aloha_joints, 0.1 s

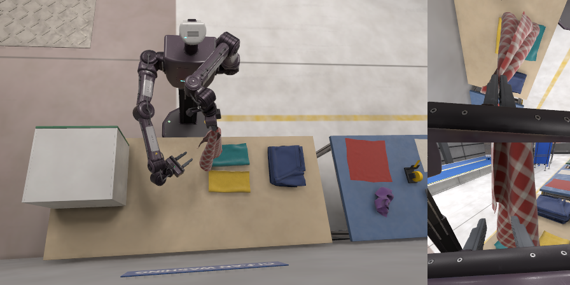R joints 89 8 -121 29 -24 108 43, 575 -19 1252, -62 74 -24, 77 64 1, 40. L joints 164 -10 -146 72 -81 68 47, 511 105 1532, 25 26 -93, -97 0 -26, 2. Torso joints 932. Base. Camera 987 -37 2686, -33 11 -94, 4 99 10
[2.868, -0.170, -2.546, 1.253, -1.409, 1.183, 0.813, 0.02, 1.556, 0.132, -2.115, 0.511, -0.416, 1.883, 0.757, 0.37, 0.932, 0.000, 0.000, 0.000]

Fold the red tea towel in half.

[2.869, -0.170, -2.545, 1.253, -1.409, 1.183, 0.813, 0.00, 1.570, 0.156, -2.106, 0.573, -0.440, 1.849, 0.738, 0.33, 0.932, 0.000, 0.000, 0.000]
